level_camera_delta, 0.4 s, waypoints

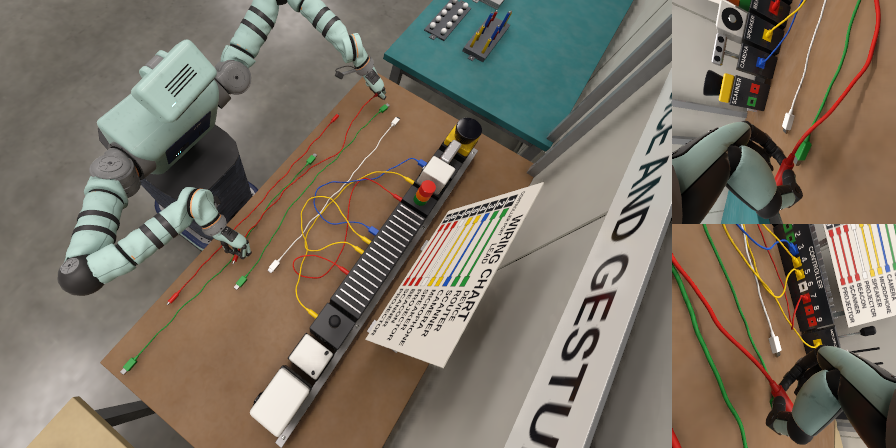R -224 980 285, -9 92 -38, 94 -5 -33, 3, tips 13 27 90, 16 47 93, 5 37 56. L 208 980 892, 31 91 27, -68 2 73, 2, tips 15 -28 90, 15 -49 91, 6 -36 55. Base. Camera 1025, 5 93 37, 100 -6 0

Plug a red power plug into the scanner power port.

R535457467502457492498t503516491i504483488m500500498 L503455418500546500498t501490494i502510494m500499498 B500500500
